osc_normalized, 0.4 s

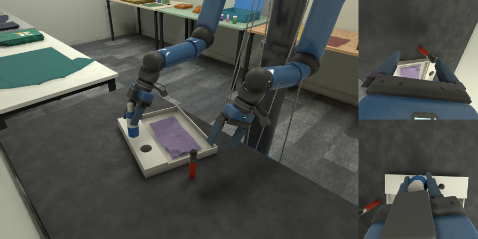R 678 -155 932, 50 -6 -87, -12 -99 0, 43. L 540 161 931, 43 -15 -89, 84 -29 45, 94. Base. Camera 1081 500 1434, -59 -59 -56, -71 71 1

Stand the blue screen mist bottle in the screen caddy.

[-0.001, 0.326, -0.080, 0.003, -0.004, 0.103, 0.31, 0.000, 0.000, 0.000, 0.000, 0.000, 0.000, -0.99, 0.000, 0.000, 0.000]
